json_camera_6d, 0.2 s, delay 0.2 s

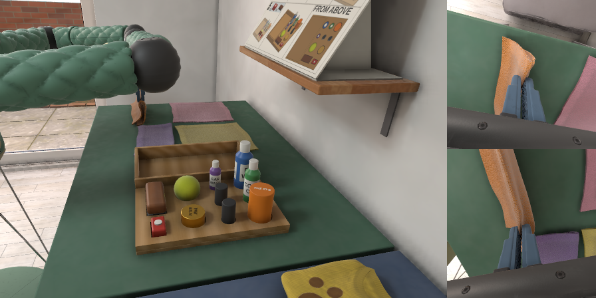R -318 -194 1189, -5 90 44, 97 -7 25, 5. L -365 -271 1342, -4 90 44, 97 -7 25, 5. Base. Camera 460, 4 -90 -44
{"right": {"position": [-0.318, -0.194, 1.189], "rotation": [-0.255, -0.438, 0.862, 0.966, -0.070, 0.250], "gripper": 0.005}, "left": {"position": [-0.365, -0.271, 1.342], "rotation": [-0.255, -0.434, 0.864, 0.966, -0.074, 0.247], "gripper": 0.005}, "base": [0.000, 0.000, 0.000]}

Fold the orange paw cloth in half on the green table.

{"right": {"position": [-0.287, -0.182, 1.204], "rotation": [-0.255, -0.438, 0.862, 0.966, -0.070, 0.249], "gripper": 0.000}, "left": {"position": [-0.334, -0.258, 1.357], "rotation": [-0.255, -0.436, 0.863, 0.966, -0.076, 0.247], "gripper": 0.000}, "base": [0.000, 0.000, 0.000]}
